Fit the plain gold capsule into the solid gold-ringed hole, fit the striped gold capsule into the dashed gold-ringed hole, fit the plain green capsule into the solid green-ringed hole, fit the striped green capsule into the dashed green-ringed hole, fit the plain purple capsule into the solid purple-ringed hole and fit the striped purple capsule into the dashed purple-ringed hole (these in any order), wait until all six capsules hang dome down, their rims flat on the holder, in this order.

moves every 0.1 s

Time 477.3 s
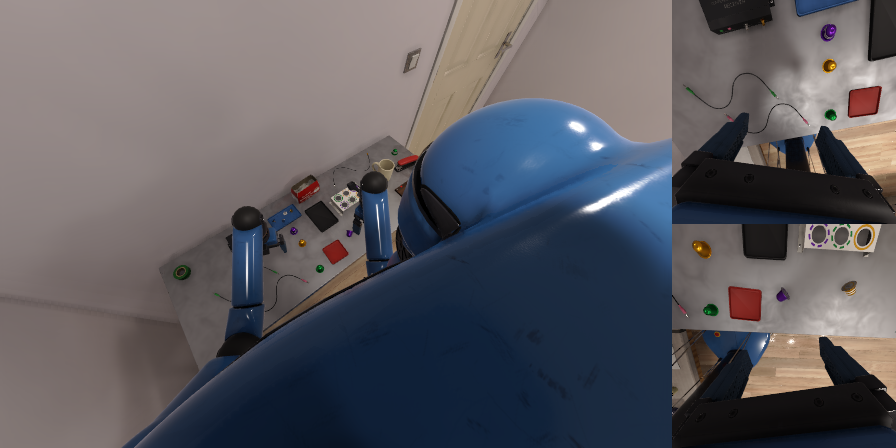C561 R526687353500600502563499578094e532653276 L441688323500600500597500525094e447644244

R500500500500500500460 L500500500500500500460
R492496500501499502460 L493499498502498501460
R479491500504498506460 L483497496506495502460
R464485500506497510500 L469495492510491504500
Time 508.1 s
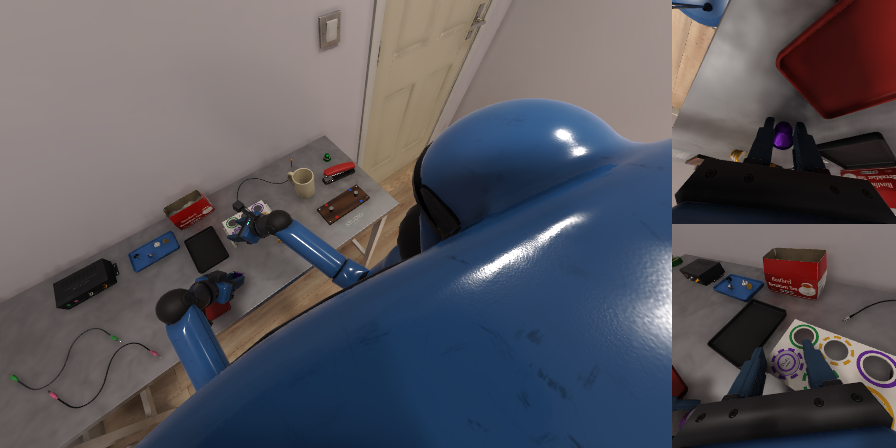C561 R411673337420557519523500597051e524652282 L418682298514586550404500526028e452653204

R505477494498500503500 L499481501502501500500
R508467485492499509500 L498471504505503501500
R510461475486498515500 L497465507508505502500
R511463470482499519500 L494465511513507504500
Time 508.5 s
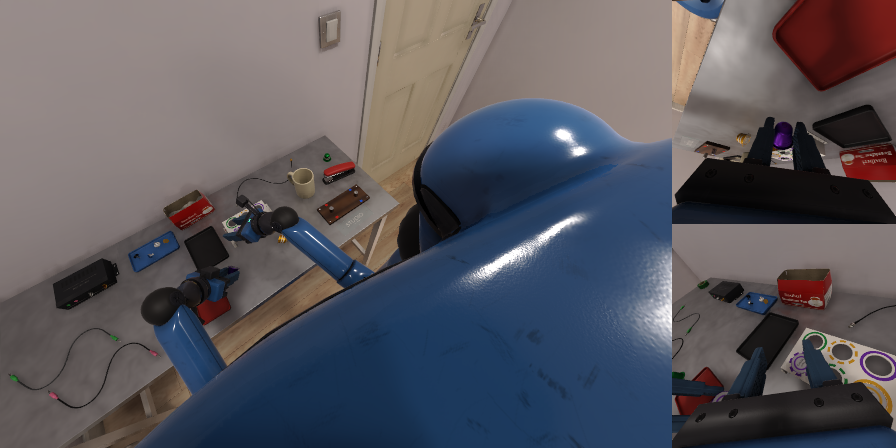C561 R415659331413548512521514597051e529653279 L418671300515582555405497530028e451653206

R510469469479500521500 L492469513517509505500
R510475473478500522500 L490475513519509506500
R511480478478501521500 L488479511519508507500
R509486483479502519500 L489484509518507508500
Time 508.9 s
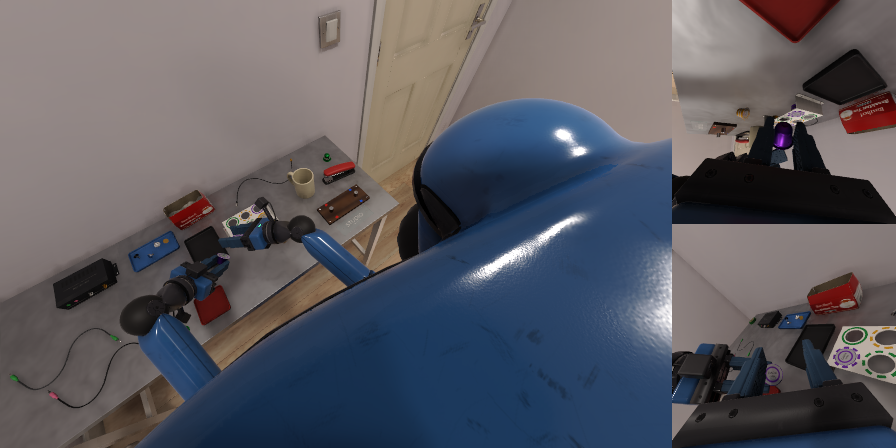C561 R419649320403524502513545588051e539652271 L414660305516568571410481539028e450653206

R505491487481502516500 L490487507516505508500
R499497491486502510500 L492491504512503506500
R495501494493501506500 L494494502508502504500
R496502497497500503500 L497497501504501502500
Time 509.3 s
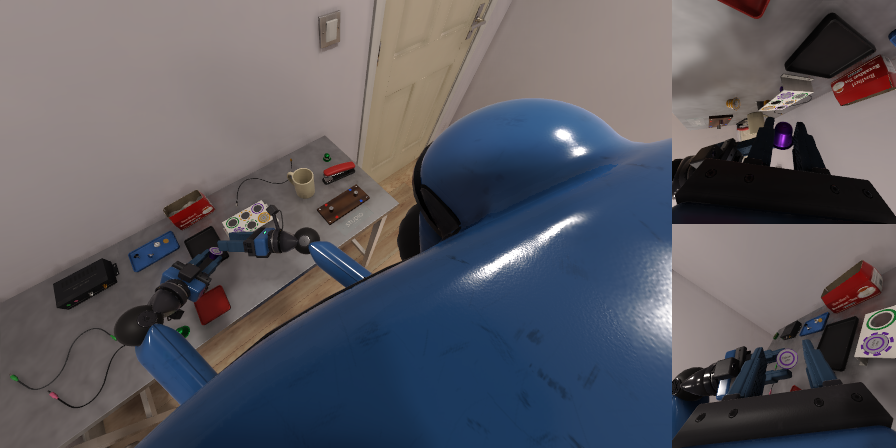C561 R420646315400505502504567574051e544651268 L410655307515554583415464539028e452653204

hold
R500500500
hold
R499500499
R493502498
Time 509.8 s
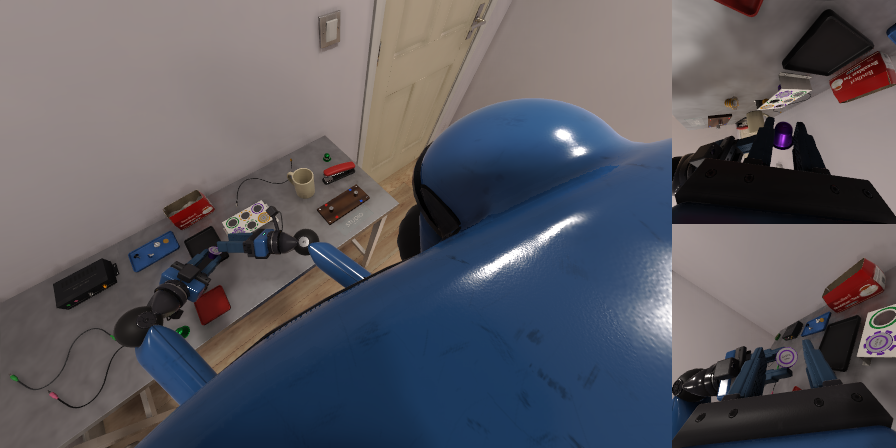C561 R419646314400503501503568573051e544652269 L409654307515552584416462539028e452653204

R487505496
R484506495
R485505495
R489504496
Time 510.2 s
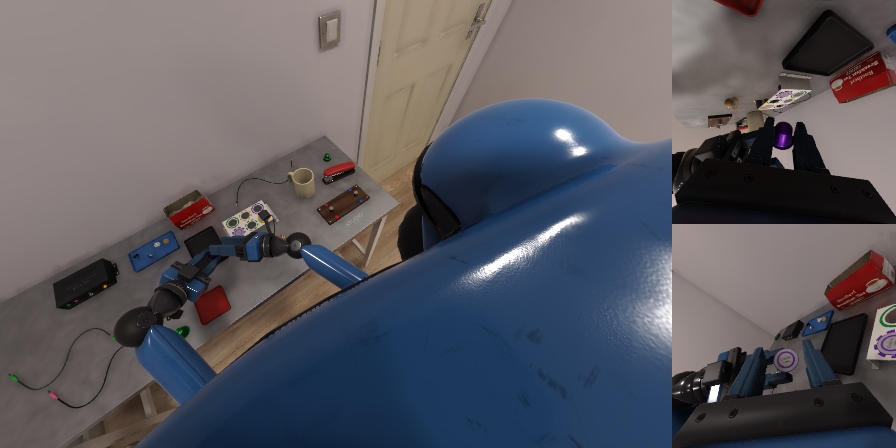C561 R413648312400503501503568573051e541652271 L409654307515552584416462539028e452653204

R493503497
R496501498
hold
hold
